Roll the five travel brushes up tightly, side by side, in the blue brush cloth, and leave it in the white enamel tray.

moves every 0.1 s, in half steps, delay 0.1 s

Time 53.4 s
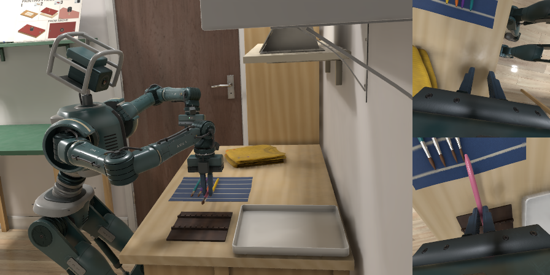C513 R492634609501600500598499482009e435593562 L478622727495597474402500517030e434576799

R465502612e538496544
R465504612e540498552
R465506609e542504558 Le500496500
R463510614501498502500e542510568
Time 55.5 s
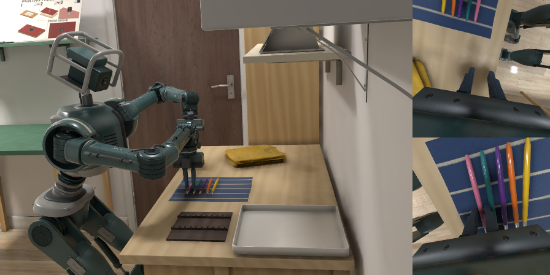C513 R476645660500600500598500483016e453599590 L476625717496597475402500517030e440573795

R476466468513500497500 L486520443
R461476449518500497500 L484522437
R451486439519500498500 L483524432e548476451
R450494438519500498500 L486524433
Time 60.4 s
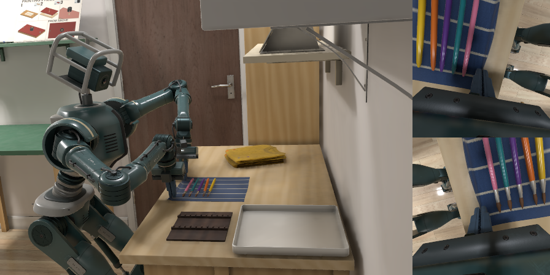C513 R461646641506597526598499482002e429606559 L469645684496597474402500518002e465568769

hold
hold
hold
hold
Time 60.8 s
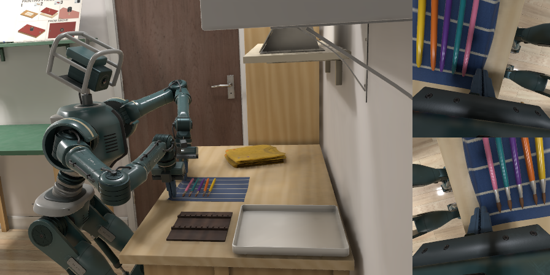C513 R461646641506597526598499482002e429606559 L469645684496597474402500518002e465568769

hold
hold
hold
hold
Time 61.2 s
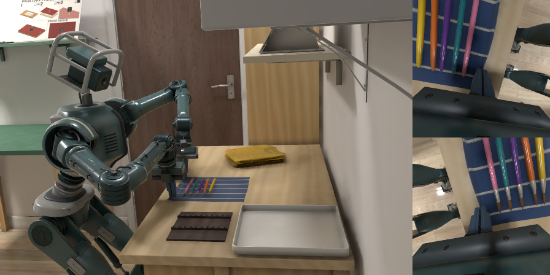C513 R461646641506597526598499482002e429606559 L469645684496597474402500518002e465568769

hold
hold
hold
hold
hold
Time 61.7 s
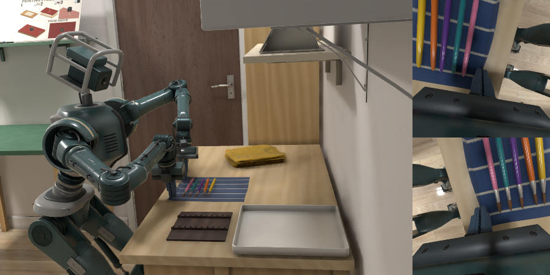C513 R461646641506597526598499482002e429606559 L469645684496597474402500518002e465568769

hold
hold
hold
hold
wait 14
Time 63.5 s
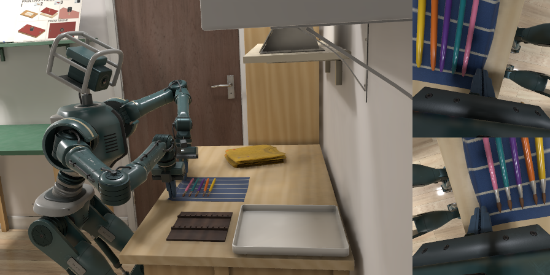C513 R461646641506597526598499482002e429606559 L469645684496597474402500518002e465568769

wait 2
R500496500 L501496502
R503484498 L506484501
R515474496 L518474497
R525472496 L526470495
R538478494 L538476494
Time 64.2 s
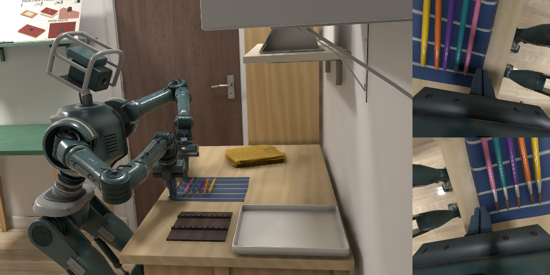C513 R463643641505597525598500482002e431604560 L472642684495597475402500518002e465567769

R548482491 L548484491
R557490489 L557492489
R564496489 L563496490
R566500487e519490515 L566500487e515504473
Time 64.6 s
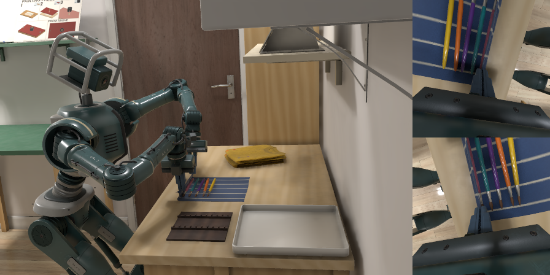C513 R473640639504597525598500483002e434603563 L482638682495597475402499518002e467568766

R564502489 L564504489e513502475
R562504488 L564506489
R560506489 L561508491
R560508489 L558510491
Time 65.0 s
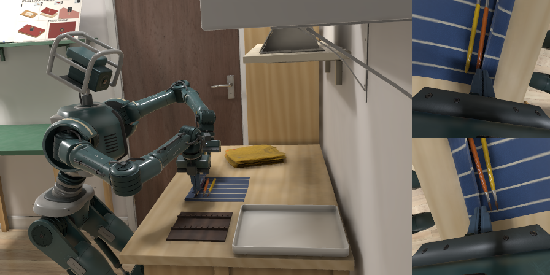C513 R487640637504597525598500483002e438602566 L495639680495597475402499518002e470570760

R554510489 L553510490500500497500
R548514491 L548514491
R542518493 L544518492
R534522495 L534520495
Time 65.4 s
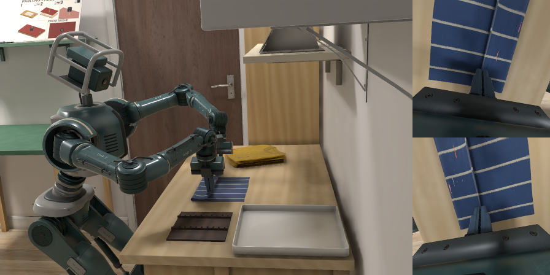C513 R496642635504597526598500483002e441602570 L505641678495597475402500518002e472572756

R519520495 L520520497
R497512500 L496512501
R478504504 L478504504
R466500505 L468500507
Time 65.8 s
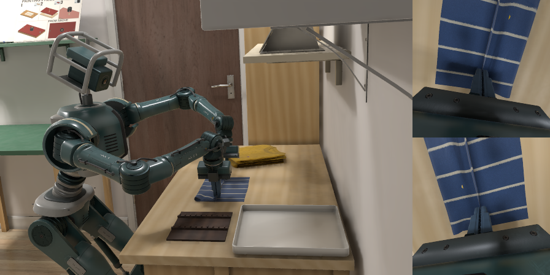C513 R501646634504597525598500483002e442604572 L509645677495597475402500518002e474575753

R469500506 L469500506
R487500503 L487500503
R506500498500500500512 L507500500500500500512
R518500497 L518502497
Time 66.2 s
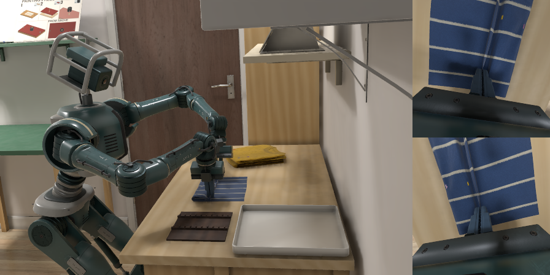C513 R495646635505597525598500483002e440604569 L504645678496597475402500518002e472574756

R519500495 L518502497
R513498497 L513498497
R509496498500500500516 L509494498500500500516
R513478500 L513476497e500486493
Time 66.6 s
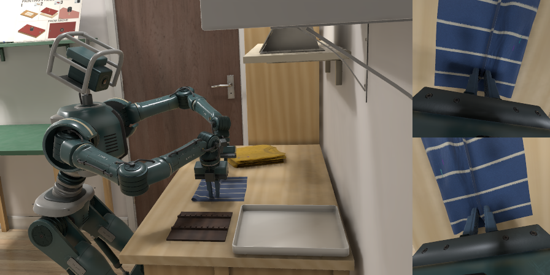C513 R499646634505597525598500482014e441604571 L507645677496597475402500518014e473575755

R523460497 L524460495e500482487
R547452492 L547454492e507490472
R570460487 L569462488e513500455
R585476486 L586478484e517510437
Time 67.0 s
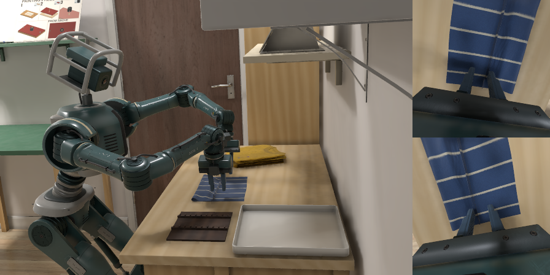C513 R504639634505597525598500483030e444600574 L513638676496597475402500518030e474572752

R591490484 L591490484e519520425
R583502484 L583504484e516528422
R567510486 L569510488
R540510492 L540510492
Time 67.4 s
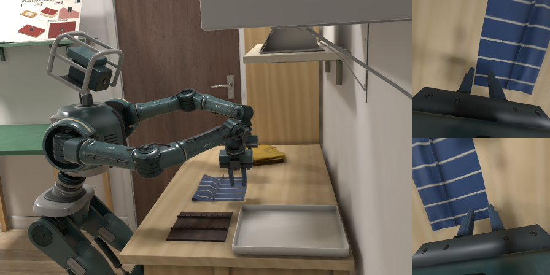C513 R522636631504597526598501483030e452595586 L530635673495597475402500518030e477576737

hold
L501500502
hold
hold
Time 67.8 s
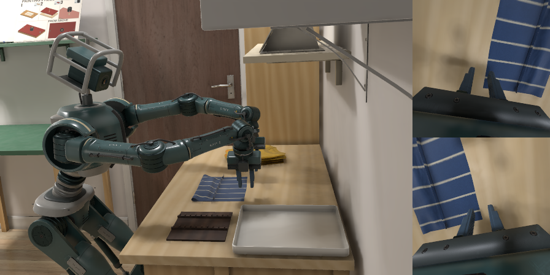C513 R527637630504597526599500483030e454594591 L535636672495597475402500518030e478578731

hold
R488516501 L484514502
R480532503 L471530505
R480542503 L472540506
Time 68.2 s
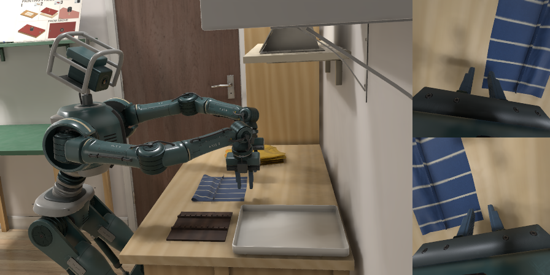C513 R525640630505597525598500482030e453597589 L532639673496597475402500517030e478578735

R487540503 L480540503
R494530502 L488532501
R498518501 L496520501
R500508500 L498510501
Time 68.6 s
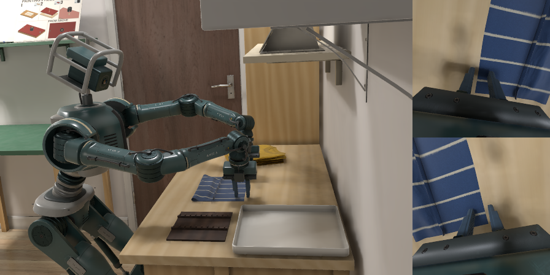C513 R523646630505597525598500483030e451600587 L529645673496597475402500518030e478580738

hold
hold
R500504500500500500488 L501508502501500502489
hold
hold
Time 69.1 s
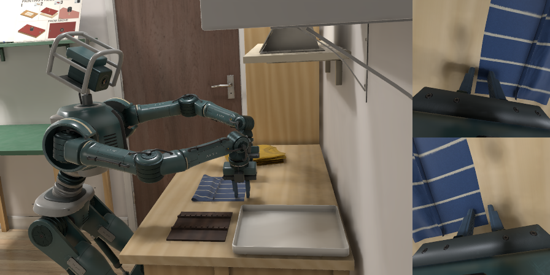C513 R523646630505597526598500483022e451600587 L529645673495597475402500517025e478581738

hold
L501506502500500500497
hold
hold
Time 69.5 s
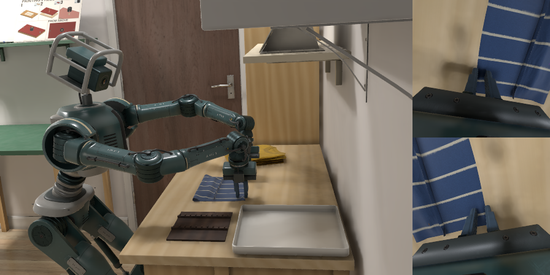C513 R523646630505597526598500483018e451600587 L529645673495597475402500517016e478581738

R502504499500500500491 L503506500500500500492
R502504499500500500491 L503506500500500500492
R502504499500500500492
L500506500502500499495
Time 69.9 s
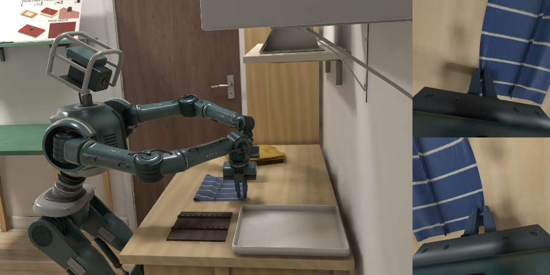C513 R523646630505596526598500483006e451600587 L529645673495597474402499517007e478581738

R502504499500500500495
hold
hold
hold
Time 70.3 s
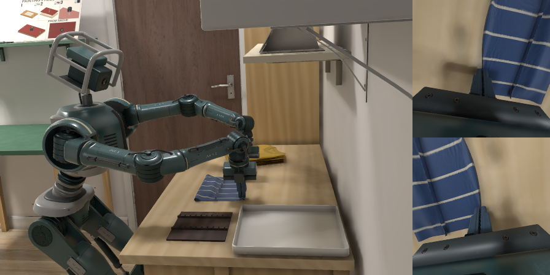C513 R523646630505596526598500483002e451600587 L529645673496597475402500517002e478581738

hold
hold
hold
hold
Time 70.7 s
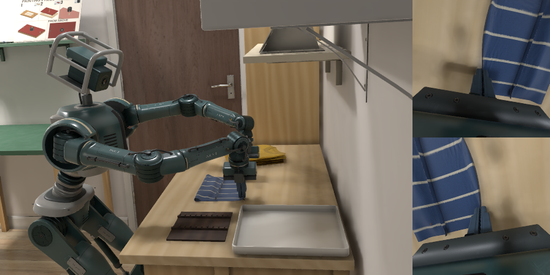C513 R523646630505596526598500483002e451601587 L529645673496597475402500517002e478581738

R499494498 L498494501
R494480499e498486491 L496480501
R491458502e499474488 L493458500
R484442502 L487442503
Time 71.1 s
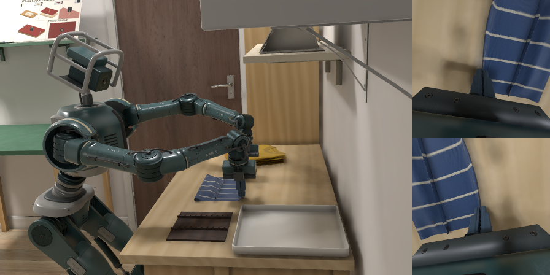C513 R522642630505596526598500483002e451598585 L528641674496597475401500517002e477578739

R474432505 L475430504
R460424508 L462424506
R444422510 L447422510
R431424512 L434424513498500501500e473446551
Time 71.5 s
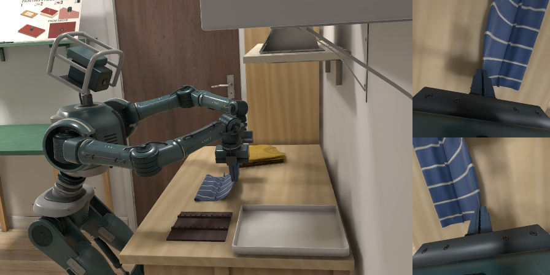C513 R516629632505597526598499483002e450594582 L522628675496597475401500517002e476572743

R421434515 L423432514
R414444516 L415442514
R408458518e475486461 L409456516
R403468518 L405466517
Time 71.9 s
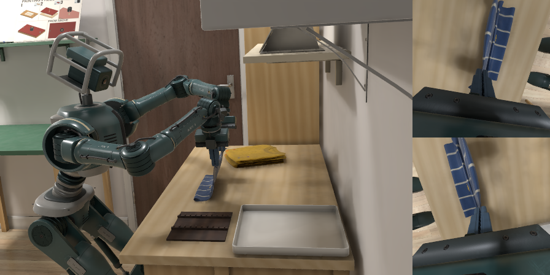C513 R499616634506597526598499482002e445590574 L506614678496597474401501517002e470562754

R399482519 L401480518
R396496519 L399494516
R396514519 L401512518e472490542
R401528518500500503500 L405526517e475494537
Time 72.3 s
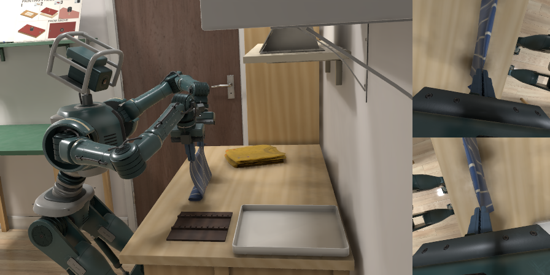C513 R476613639506597525598499482002e438590565 L483612682496597474401501517002e462557767

R406544519 L408544518e480504533
R413556518 L414556516e488512524
R427570513 L427568513e497516515
R440578511 L442574509e503518508
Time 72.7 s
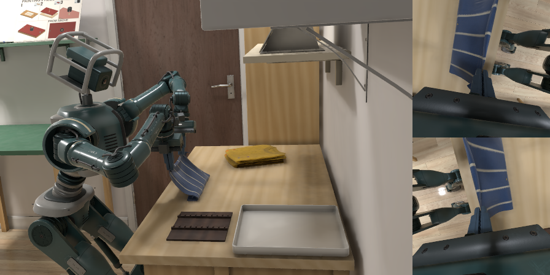C513 R459622642505597525598499482002e434594561 L467621685496597474401501517002e459558772

R456578508 L458578507
R472570506 L472570506
R484560502 L484560505
R491548502 L491548502
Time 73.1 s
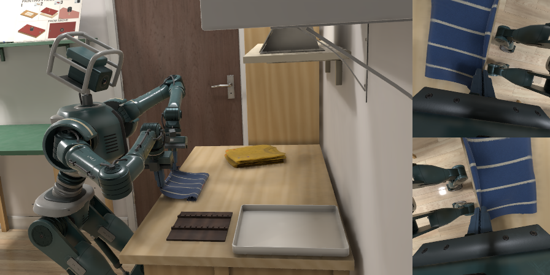C513 R451638643505597525598500482002e430602559 L459636686496597474402500517002e460563773

R497536500 L496536501
R500526500500500500528 L498524501501502502528
R496514501 L496512501
R494502502 L494504502500500500500
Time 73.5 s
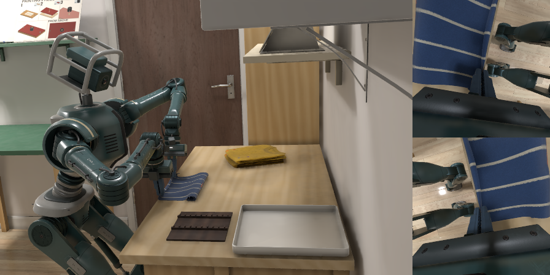C513 R450645643505597525598500482008e428606558 L458643686495597475402499518008e463566772

R491486502 L491488502
R494474502500500500540 L494474505
R509462508494500502538 L505462519
R529458515490500503500 L519456538e459490549
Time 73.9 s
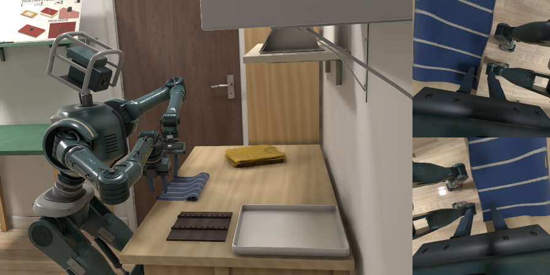C513 R449640644504597524598500482047e430604559 L457639688495597475402500518030e460565774

R557460529487500503500e564462554 L543452553
R579468538484500502500 L562452555
R592480545484500502500 L580460552
R592492545487500503500 L587470544
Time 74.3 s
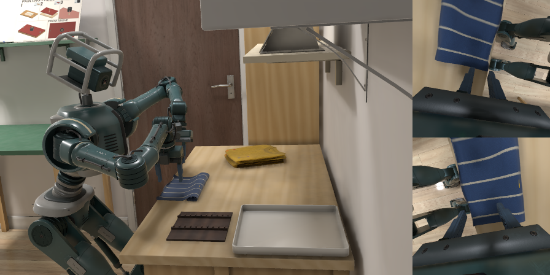C513 R462634650503599515598500482068e441598569 L466630698495597474402500518030e453565783

R587500542487500503500 L588478536
R575506536486500501500 L585484528
R558514526486500501500 L571492521
R541518517487500500500 L555496516e508496491
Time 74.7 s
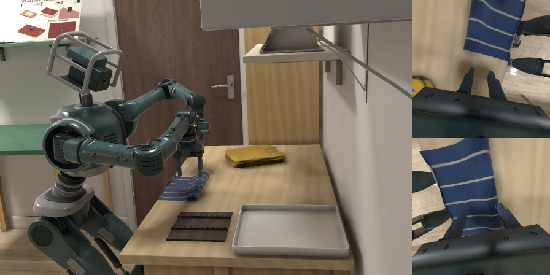C513 R479634658501600505598500482068e451594585 L484626705495597474402499518030e451568785

R520514507493500500500 L532498509
R507504502497500500500
hold
R500500500
R500504500
